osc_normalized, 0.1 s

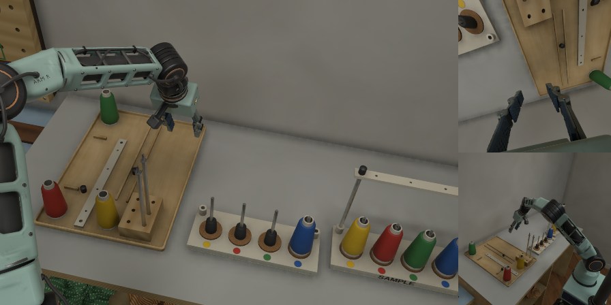R 652 -66 191, 37 -2 -93, 4 100 -1, 59. Base. Camera -209 -309 1028, 69 10 -72, 20 -98 6

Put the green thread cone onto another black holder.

[0.069, 0.128, -0.006, -0.001, -0.003, 0.019, 0.14, 0.000, 0.000, 0.000]
